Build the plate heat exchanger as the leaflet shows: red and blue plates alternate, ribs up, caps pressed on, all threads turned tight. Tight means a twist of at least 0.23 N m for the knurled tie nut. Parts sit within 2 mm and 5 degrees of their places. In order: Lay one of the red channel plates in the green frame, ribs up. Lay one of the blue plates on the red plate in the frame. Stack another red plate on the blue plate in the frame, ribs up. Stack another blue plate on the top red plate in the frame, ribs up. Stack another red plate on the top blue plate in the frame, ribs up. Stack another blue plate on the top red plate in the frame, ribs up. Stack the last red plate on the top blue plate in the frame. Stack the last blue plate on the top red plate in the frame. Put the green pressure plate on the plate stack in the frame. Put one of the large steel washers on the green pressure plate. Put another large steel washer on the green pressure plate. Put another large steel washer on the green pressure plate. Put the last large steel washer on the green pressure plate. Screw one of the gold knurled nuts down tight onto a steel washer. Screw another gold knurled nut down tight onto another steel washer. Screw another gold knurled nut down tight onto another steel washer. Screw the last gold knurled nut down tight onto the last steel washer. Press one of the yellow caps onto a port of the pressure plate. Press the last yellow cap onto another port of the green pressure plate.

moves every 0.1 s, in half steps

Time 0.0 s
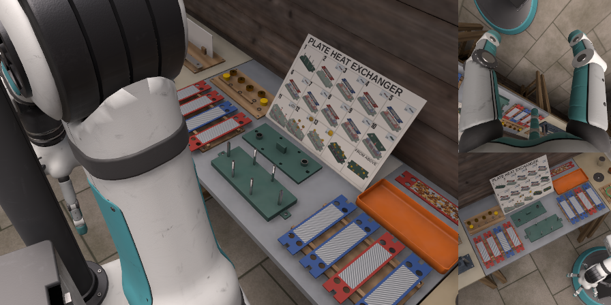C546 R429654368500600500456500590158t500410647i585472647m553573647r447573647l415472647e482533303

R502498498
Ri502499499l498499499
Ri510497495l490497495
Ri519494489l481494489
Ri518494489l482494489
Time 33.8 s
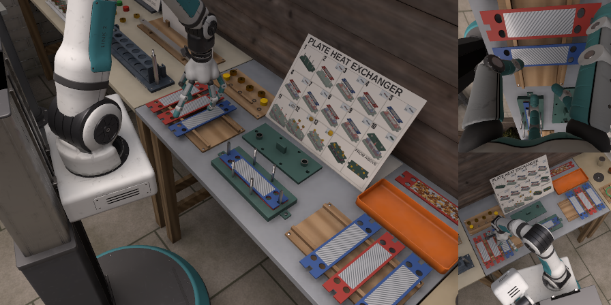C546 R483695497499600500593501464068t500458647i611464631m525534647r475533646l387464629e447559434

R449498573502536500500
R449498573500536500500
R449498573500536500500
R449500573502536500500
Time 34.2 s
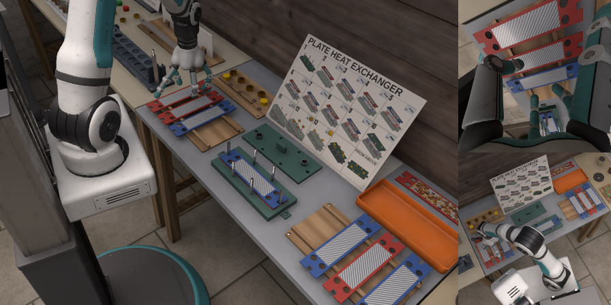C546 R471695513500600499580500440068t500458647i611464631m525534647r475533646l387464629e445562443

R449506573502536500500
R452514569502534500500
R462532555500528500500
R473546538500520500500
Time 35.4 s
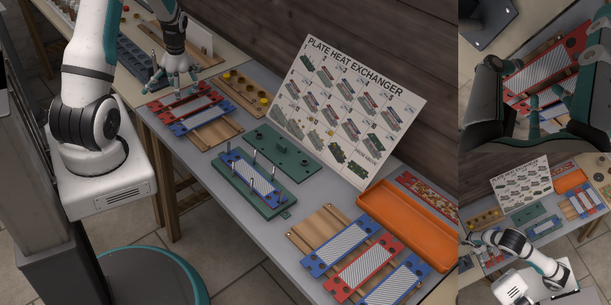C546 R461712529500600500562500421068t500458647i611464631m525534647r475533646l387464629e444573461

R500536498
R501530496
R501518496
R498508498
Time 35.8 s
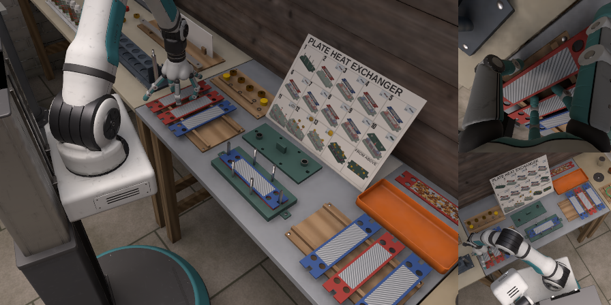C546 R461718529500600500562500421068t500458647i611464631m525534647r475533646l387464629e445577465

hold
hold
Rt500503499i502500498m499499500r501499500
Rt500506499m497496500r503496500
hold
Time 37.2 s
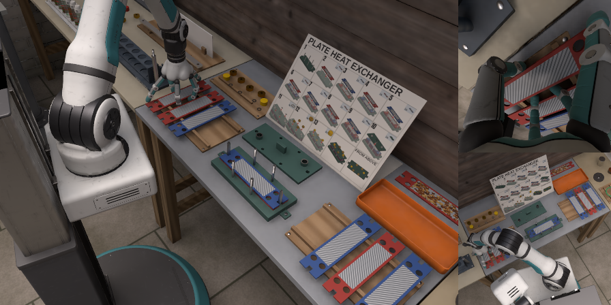C546 R461718529500600500562500421060t500462647i605466636m522531647r478531647l396466636e445577465

R500480498
R501462496i496501503m499496499
R504444490500498500500
R509434483500494500500
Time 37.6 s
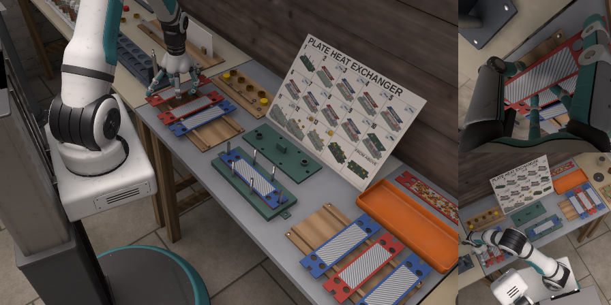C546 R462709528500600500563500422060t500462647i602466638m522531647r478531647l398467638e444573461

R517436470500486500500
R525446458500480500500
R531460448500476500500
R536470443500474500500
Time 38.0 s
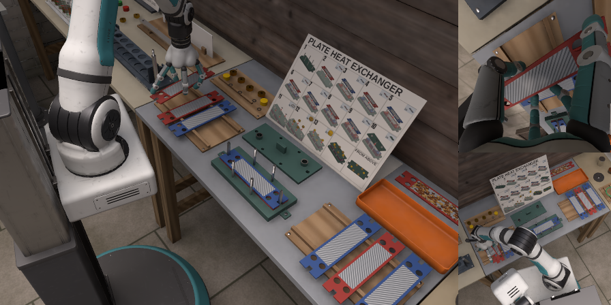C546 R468699518500600500574501433060t500462647i602467638m522531647r478531647l398467638e444565450

R541478436500470500500
R545484428498468498500
R547490425498466498500
R547494425500464500500
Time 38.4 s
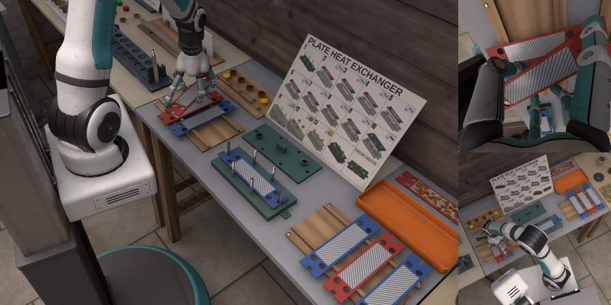C546 R478696503500600501589500454060t500462647i602467638m522531647r478531647l398467638e446561440

R549496425500464500500
R549496425498464500500t500505498r500496499l502500501
R547498423498464500500
R547498423500464498500
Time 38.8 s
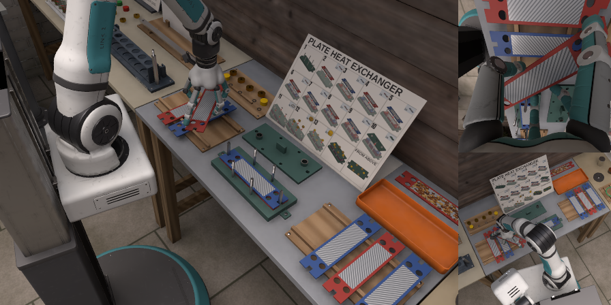C546 R489696487500600501598501480060t500462647i602467638m522531647r477530647l399467638e448558432

R547498425500466498500
R547498425498466500500
R547498425498464500500
R549498425498464498500
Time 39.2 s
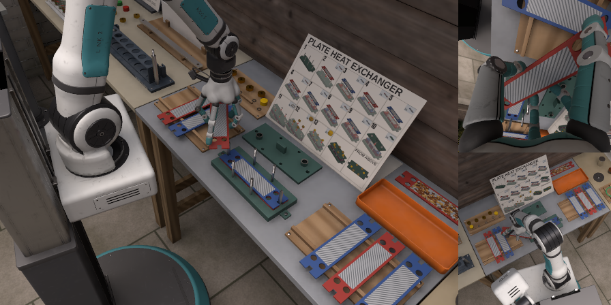C546 R500696470500600501600500507060t500462647i602467638m522531647r477530647l399467638e450557425

R549498425498464498500
R547498425498464500500
R549498425500464500500
R549498425500464500500
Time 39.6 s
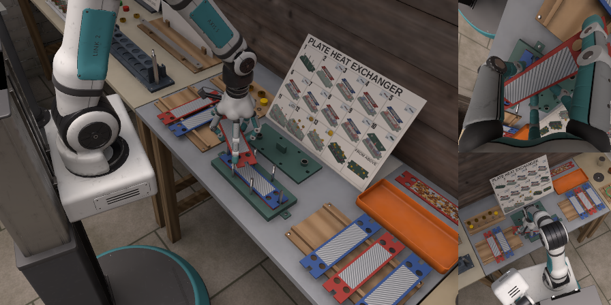C546 R511696454499600501594500534060t500462647i602467638m522531647r477530647l399467638e452556420

R549498425498464498500
R547498427498466498500
R542498432498470500500
R536500443498474500500
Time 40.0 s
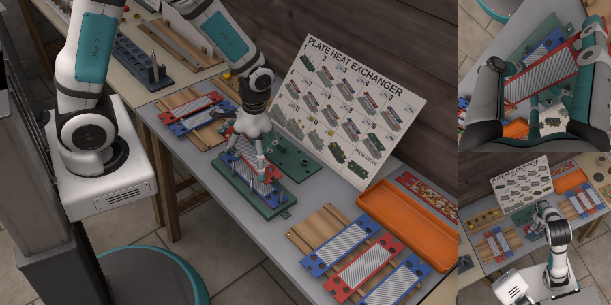C546 R520696439499600500583500556060t500462647i602467638m522531647r477530647l399467638e456557416

R524504464498482498500
R511506482498492498500
R503504492
R501500496500500500500m500496499r501497499
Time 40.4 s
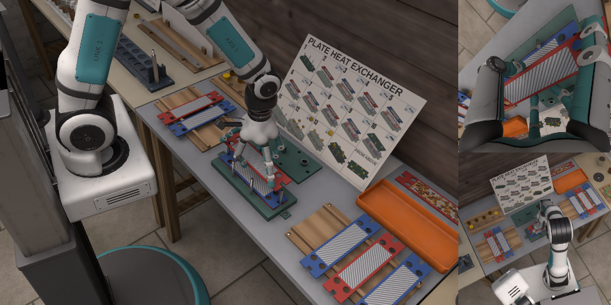C546 R523697435500600500579500561060t500462647i602467638m522531647r477530647l399467638e459558415

hold
hold
R498508500
R498518500500498500500
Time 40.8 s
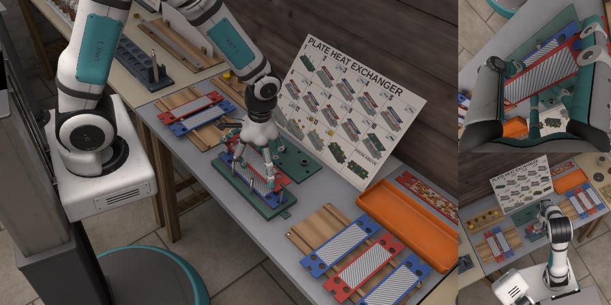C546 R523699435500600500579500561060t500462647i602467638m523531647r477530647l399467638e460558415

R500526498
R500528498
R498528498
R498528498
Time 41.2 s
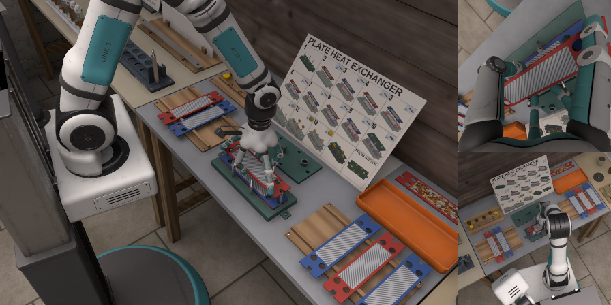C546 R523705435500600500579500562060t500462647i602467638m523531647r478531647l399467638e465560417

R498536498
R498542498
R498538498
R498530498t500504499m500497500
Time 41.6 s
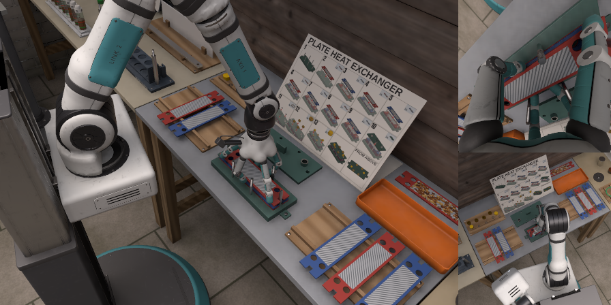C546 R523714435500600500579500562060t500462647i602467638m523531647r478531647l399467638e472564419

R498516498t500501500i499500500m500499500r500499500l501500500
Rt500499500i500501500m500501500r500501500l500501500
Ri500500501r499501500l500500501
Rt500499500m501501500
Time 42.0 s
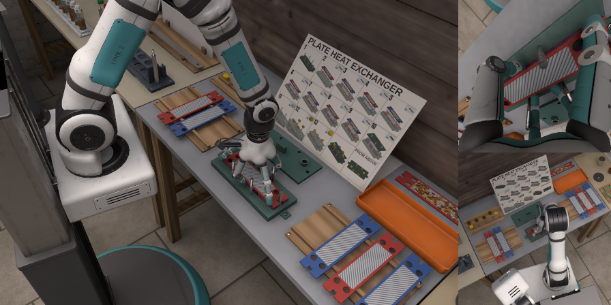C546 R523715435500600500579500562062t500461647i602467638m522532647r478532647l397467638e473565420

Rt500499500r498501500l501500501
R498500498t500497500i499500500m503502500r497502500l503501502
Ri501500499m503502500r497503500l502501500
Rr497502500l500500499
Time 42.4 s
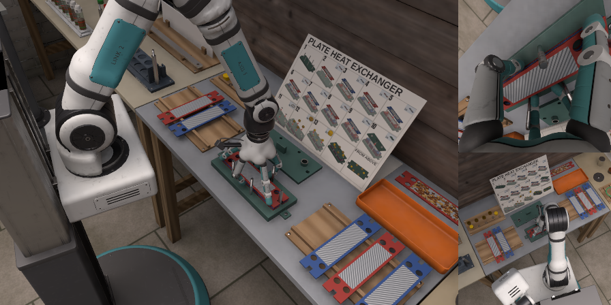C546 R523715435500600499579500562068t500458647i603466637m524534647r476534647l399467639e473565420

Ri499500500l500500499
Rl500500498
R498500500i498501501r498500500
Ri498501502l500500498
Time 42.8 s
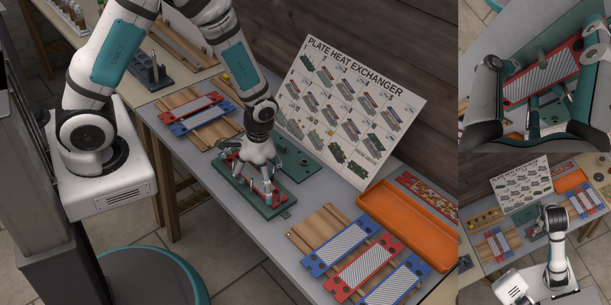C546 R523715435500600499579500562069t500458647i602466637m525534647r475535647l399467638e473565420

Ri500500501
Ri499501501l498500498
R498496498i498501501l497499498
R498480498r500499500l502501501
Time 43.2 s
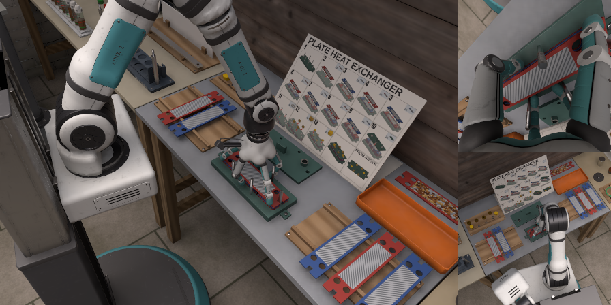C546 R523715435500600500579500562070t500458647i601467638m525535647r474535647l397466636e473565419

R498460500l503501503
R495436503500496500500i501500500l503501503
R492420511500492500500l500500501
R481422527500480500500r501500500
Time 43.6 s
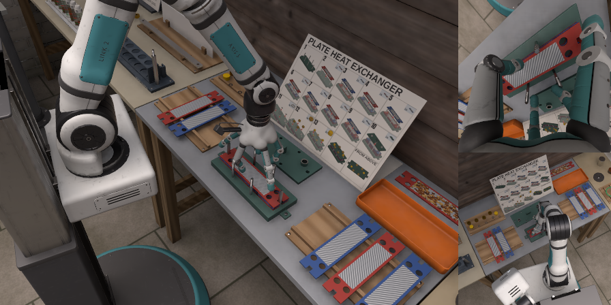C546 R522700437500600500576500565069t500458647i602467638m521537647r474534647l399467638e463559417

R468436543500468500500m502497499
R465456551500464500500i501499499l499500499
R467474551500462502500i506498495l494498496
R467486551502462502500i507498494l493498495
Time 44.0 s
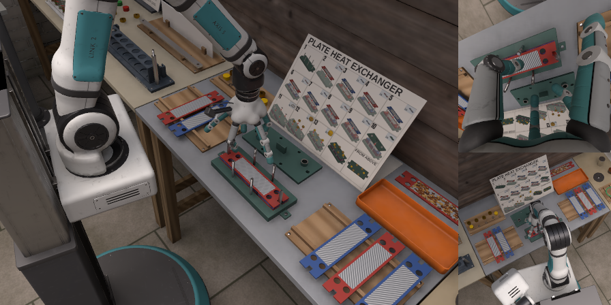C546 R515692449500600499555500584068t500458647i604466636m525533646r475535647l396466636e452556417

R469492552502464500500i508498493m500501501l493498495
R467496551502464500500i506498495l494498495
R465498551500462500500i505499496
R467498551500464500500l496499497
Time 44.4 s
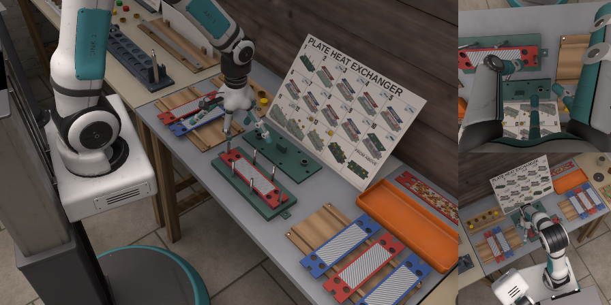C546 R508691461501600499529500596069t500458647i612464630m525534647r475535647l389464631e449556419

R467498551502464500500i501500499
R467500549502462502500
R467500549502464502500
R467498551502464500500
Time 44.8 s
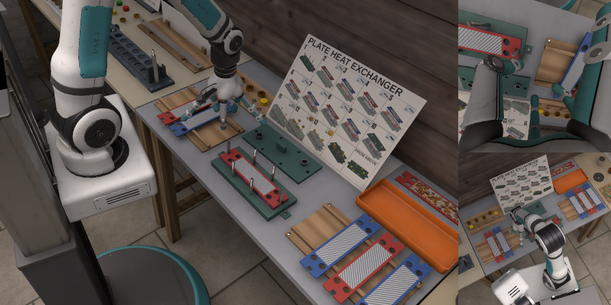C546 R500691473500600500501500600069t500458647i613464629m525534647r475535647l387463629e448556423

R467498551502464500500
R467498549500464500500
R467498549500462500500
R467500551502462500500
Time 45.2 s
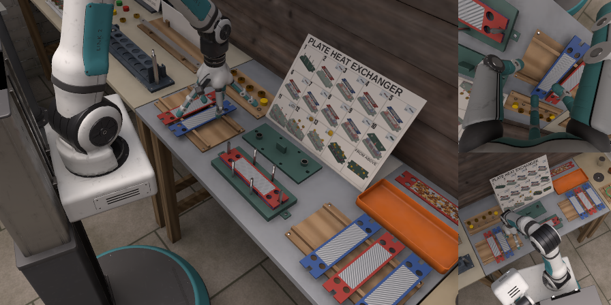C546 R493691484500600499473501596069t500458647i613464629m525534647r475535647l387463629e447557428

R467506551502464500500
R467514551502464500500
R467524549500464500500
R470544544500468500500
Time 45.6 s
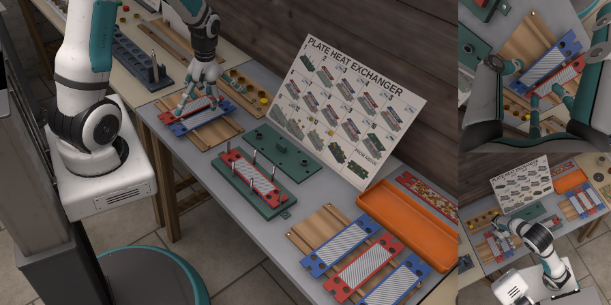C546 R486696496501600499447501585069t500458647i613464629m525534647r475535647l387463629e448559435

R476560536502474502500
R486558520502484500500
R495544505502494500500
R498522498
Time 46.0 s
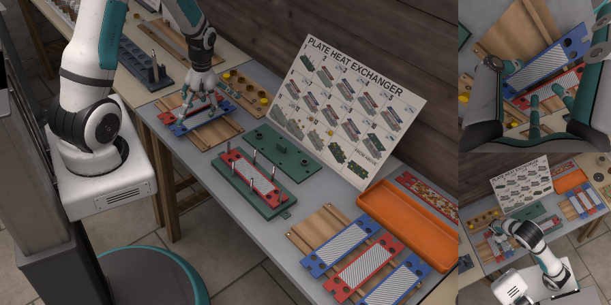C546 R484708500500600500439500579069t500458647i613464629m525534647r475535647l387463629e452565445

hold
hold
hold
R496510501
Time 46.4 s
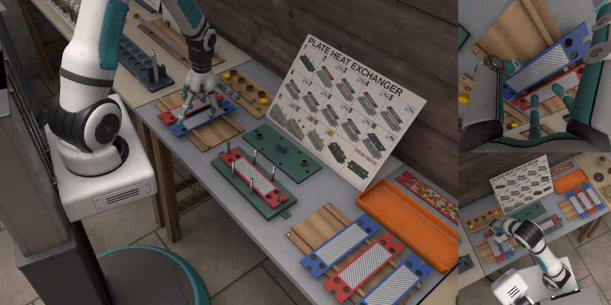C546 R484708500500600500439500579069t500458647i613464629m525534647r475535647l387463629e452565445

R495522505
R497532504500498500500
R498536502
R498530500
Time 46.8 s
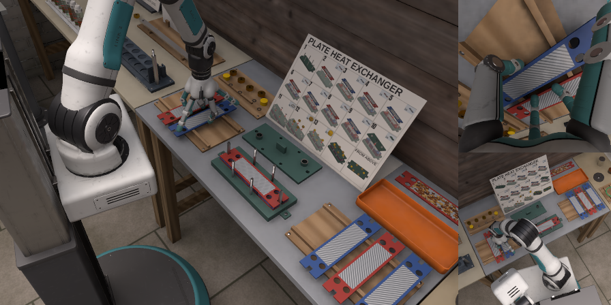C546 R483715501500600500438500579068t500458647i613464629m525534647r475534646l387463629e454568450

R498520498
R500510498
R500502498
hold
Rt500503500m498498500r501499500
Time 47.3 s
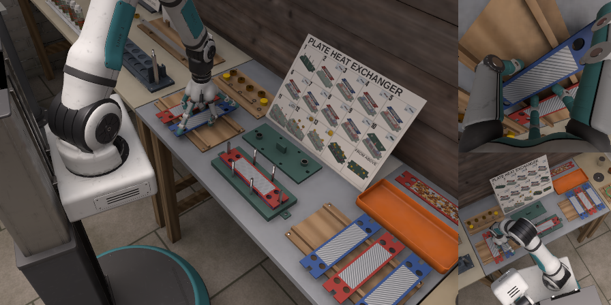C546 R483718501500600500438500579068t500458647i613464629m525534647r475534647l387463629e455570452

Rt500506500m496495500r503496500
hold
Rt500501500m497495500r503496500
Rt500502499m499499499r500499500
Rt500506498i498500502m498496498r502497499l501500501
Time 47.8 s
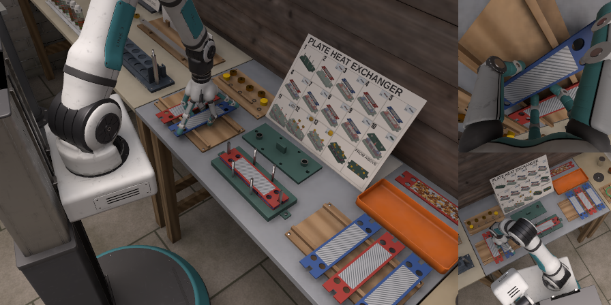C546 R483718502500600500438500579060t500461647i613464629m522531647r478531647l387463629e455570452

Ri494502505r501498499l504501503
Rl505502505
Ri495502504l505502505
R498498498i494502505r501497499l506502505
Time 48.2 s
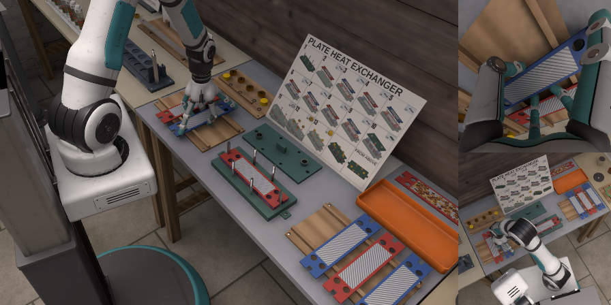C546 R483718501500600500438500579060t500462647i607466634m522530647r478531646l391465633e455570452

Ri494502504l503501503
R498496498
R498480498
R501464496
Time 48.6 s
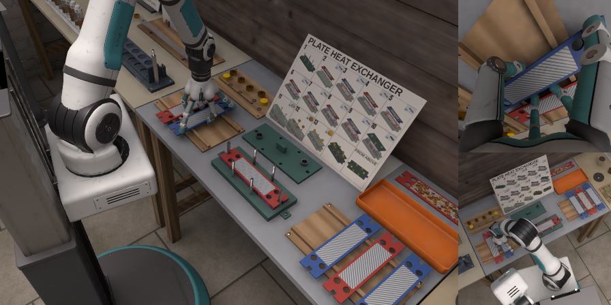C546 R483715502500600500438500579059t500462647i602467638m522530647r478531646l395466637e455569451

R503444492500504500500
R506432487500508500500i498500502
R512434478500514500500
R518446466500520500500
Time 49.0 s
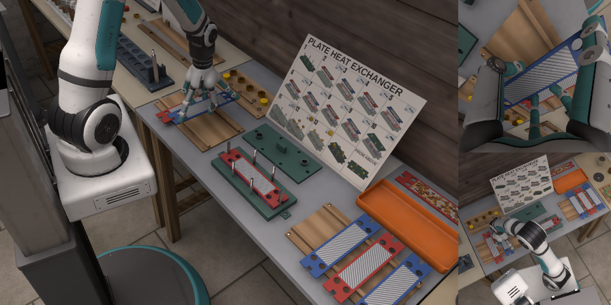C546 R485702498500600500445500584059t500462647i601467638m522530647r478531646l395466637e451563442

R521460461500526500500
R523470459500528500500
R526480454500530500500
R529484450500532500500
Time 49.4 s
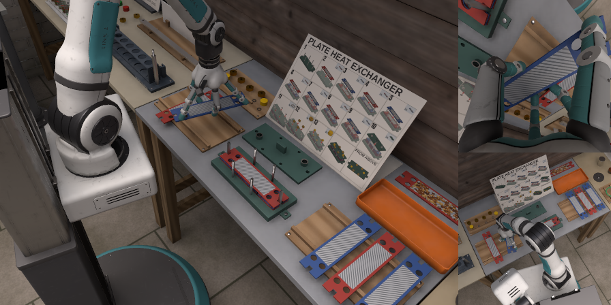C546 R491696489500600501465499594059t500462647i601467639m522530647r478531646l395466637e449559433

R531490446498534500500
R531494446498536500500
R529498446500536500500
R529498446500536500500
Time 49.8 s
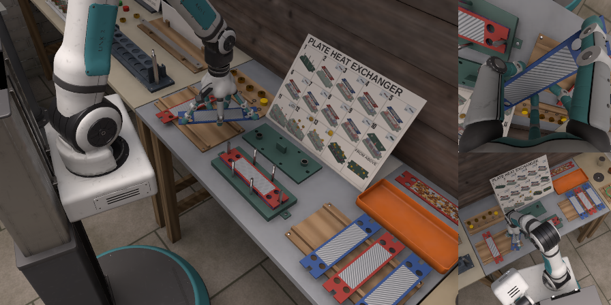C546 R498696477500600501492499600059t500462647i601467639m522530647r478531646l395466637e450558428

R531498446500536500500
R531498446498534500500
R531498446498534498500i499500500m500496499r500497499
R531498448500534498500
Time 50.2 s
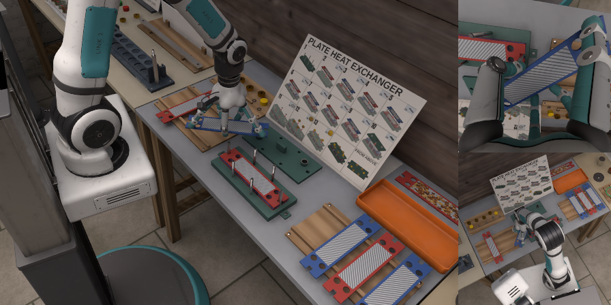C546 R505696466500600500519500598060t500462647i601467639m522530647r478531646l395466637e451557424

R529498448500536500500
R529498446498536500500
R532498444498534500500
R531498446500534500500
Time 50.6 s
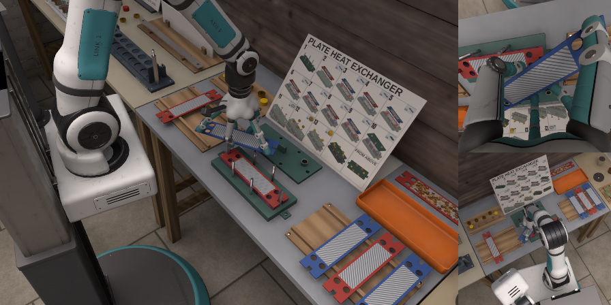C546 R512696454500600500545500589060t500462647i601467638m522530647r478531646l395466637e453557420

R529498446500536500500
R529496446500536498500
R531496446498536498500
R529498448498534500500
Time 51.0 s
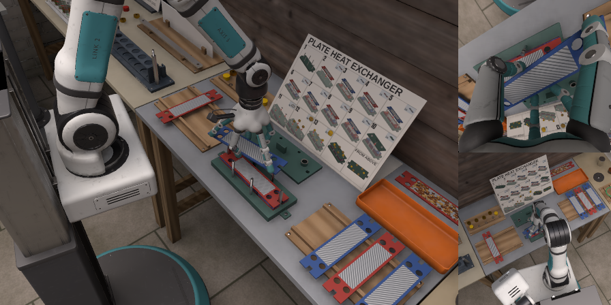C546 R518695443500600500567500574060t500462647i601467638m522530647r478531646l395466637e455557417

R526500454500530500500
R523500461500526500500
R515504474500516500500
R507508485498508500500
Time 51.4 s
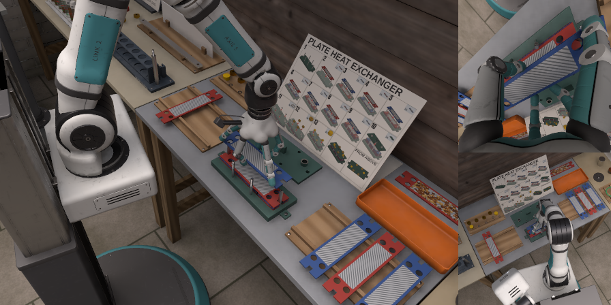C546 R523697436500600501579500562060t500462647i601467638m522530647r478531646l395466637e458558415

hold
hold
hold
R498508498500502498500
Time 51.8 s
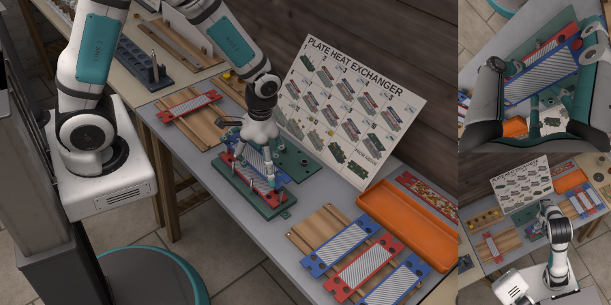C546 R523697436500600500579500561060t500462647i601467638m522530647r478531646l395466637e459558415

R499518496
R498524498
R500526498
R500526498
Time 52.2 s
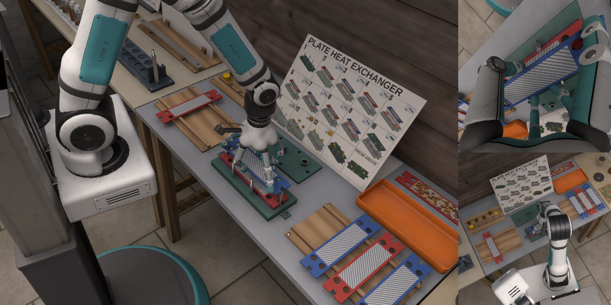C546 R523703435501600500580500561060t500462647i601467638m522530647r478531646l395466637e463559416

R498528498
R498534498
R498540498
R498536498
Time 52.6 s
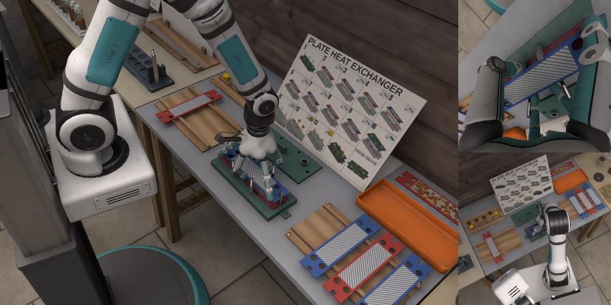C546 R523711435500600500580500561060t500462647i601467638m522530647r478531646l395466637e469563418

R498528498t500504499m499497500
R498514498t500501500m500499500r500499500l499500500
R498504498t500499500i499500500m501500500r500501500
Ri499500500m501501500r499501500
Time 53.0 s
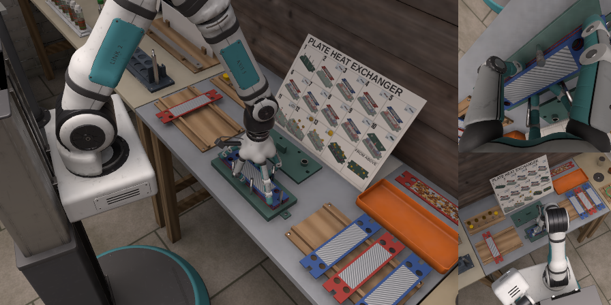C546 R523714435500600500579500561061t500461647i602466637m522531647r478532646l396466637e472564419

R498500498500502500500t500499500l500499500
Rt500499500i499500501m501501500r498501500
Rt500497500m502502500r497502500
Rr497503500l501501501
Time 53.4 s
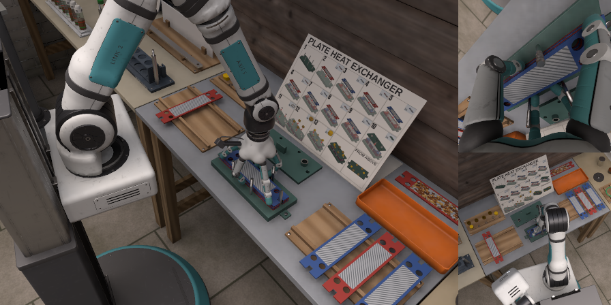C546 R523714435500600500580500560065t500459647i602466637m524532647r477534646l395465636e472565419

Ri499501501r497502500l500501500
Ri499501501
hold
Rr498500500
hold
